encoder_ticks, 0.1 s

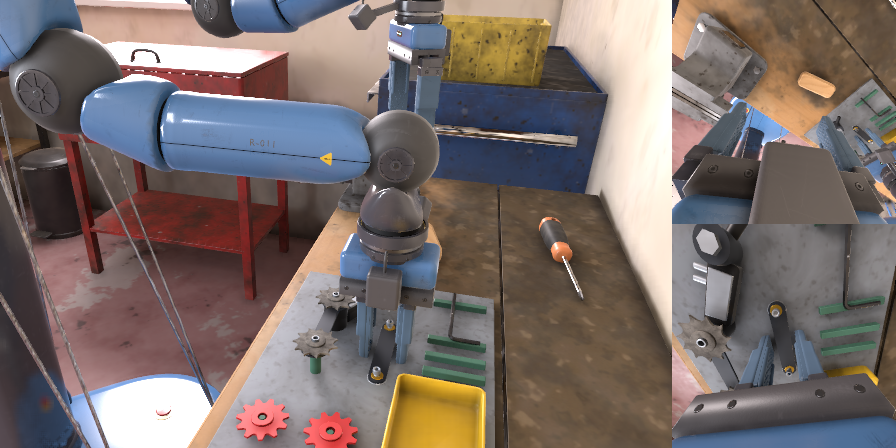R joints 6 17 71 0 -88 96, 534 -266 820, 0 0 -100, 98 -21 0, 30. L joints -19 31 83 0 -113 35, 575 47 1002, 0 0 -100, 29 -96 0, 94. Torso joints 764. Base. Camera 491 -740 1202, -3 90 -45, 100 4 2
2122,2238,2861,2050,1047,3137,30,1833,2396,2989,2047,759,2451,94,764,0,0,2048

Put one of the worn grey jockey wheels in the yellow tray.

2122,2236,2873,2050,1036,3136,30,1833,2396,2988,2047,759,2451,94,764,0,0,2048
